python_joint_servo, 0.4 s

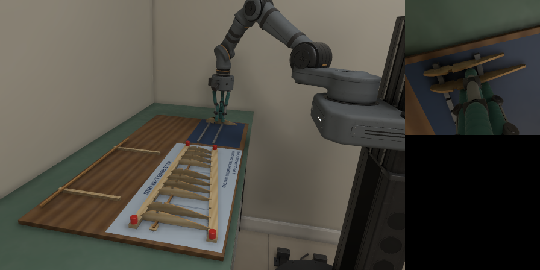R joints 42 -3 51 94 -11 42 10, 498 -359 840, 0 0 -100, -87 -50 0, 18. Torso joints 770. Base. Camera 331 941 1224, 18 -92 -34, -98 -20 4
arm.servo_j([0.725, -0.052, 0.882, 1.632, -0.186, 0.728, 0.183])
arm.gripper.move(0.018)
torso.move(0.770)
base.move(0.000, 0.000, 0.000)

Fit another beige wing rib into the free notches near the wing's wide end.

arm.servo_j([0.723, -0.050, 0.897, 1.635, -0.179, 0.706, 0.190])
